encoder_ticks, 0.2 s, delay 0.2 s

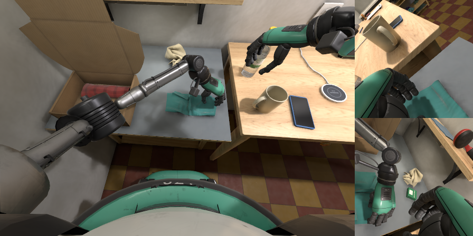R joints 57 83 -47 122 91 -54 -6, 465 -246 242, 5 4 -100, 74 67 7, 30, tips 15 24 124, 21 69 125, 4 70 125, -12 70 122, -28 72 110. L joints 58 0 -64 60 72 -65 -55, 473 -152 27, 1 0 -100, 15 99 0, 36, tips 15 -21 124, 21 -73 125, 4 -72 125, -12 -73 122, -27 -74 109. Torso joints 232. Base. Head 0 55. Camera 129 0 543, 46 0 -89, 0 -100 0
2698,2989,1512,3431,3083,1437,1975,30,15,24,124,21,69,125,4,70,125,-12,70,122,-28,72,110,2706,2043,1325,2730,2871,1314,1426,36,15,-21,124,21,-73,125,4,-72,125,-12,-73,122,-27,-74,109,232,0,0,2048,2049,2673

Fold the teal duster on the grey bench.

2697,2989,1512,3431,3083,1437,1975,30,15,24,124,21,69,125,4,70,126,-12,70,122,-28,71,109,2700,2037,1329,2710,2878,1320,1407,37,15,-21,124,21,-72,125,4,-72,125,-12,-73,122,-27,-74,109,232,0,0,2048,2049,2673
